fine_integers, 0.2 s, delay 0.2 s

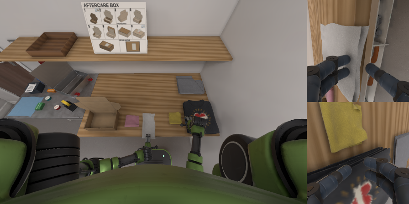R 402 -289 121, 65 0 -76, 76 0 65, 20, tips 0 -19 145, 12 18 146, -12 18 146. L 281 46 -4, 82 0 -57, -57 0 -82, 24, tips 0 21 145, 12 -20 147, -12 -20 146. Base. Head 0 60. Camera 97 0 975, 50 0 -87, 0 -100 0
40160,-28865,12142,18193,18136,6692,1966,0,-1898,14517,1152,1779,14618,-1152,1777,14646,28145,4628,-408,-16375,16400,-8564,2414,0,2097,14516,1152,-2031,14664,-1152,-2023,14650,0,0,0,14,10484

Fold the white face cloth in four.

40171,-28877,12132,18198,18139,6692,1992,0,-1977,14486,1151,1788,14613,-1152,1875,14611,28128,4664,-522,-16380,16422,-8544,2097,0,2125,14524,1151,-1631,14564,-1151,-1621,14649,-5,9,2,-9,10483
